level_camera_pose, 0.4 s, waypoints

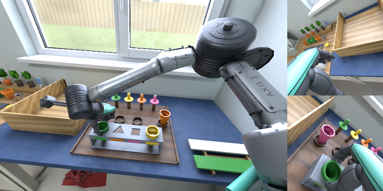R -150 343 307, -2 100 1, 7 -1 100, 47, tips 15 14 124, 24 76 125, 6 76 125, -10 43 56, -22 42 51. L -474 192 173, 0 100 0, 43 0 -91, 96, tips 15 12 123, 21 -106 124, 4 -106 125, -13 -107 122, -28 -104 102. Base. Head -25 24. Camera 452, 3 52 85, 100 -6 0
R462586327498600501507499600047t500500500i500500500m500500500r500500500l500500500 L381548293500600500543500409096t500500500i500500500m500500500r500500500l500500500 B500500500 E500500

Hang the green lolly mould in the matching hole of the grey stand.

R462585327498600501507499600052t500497500i500503500m500503500l501499501 E501500
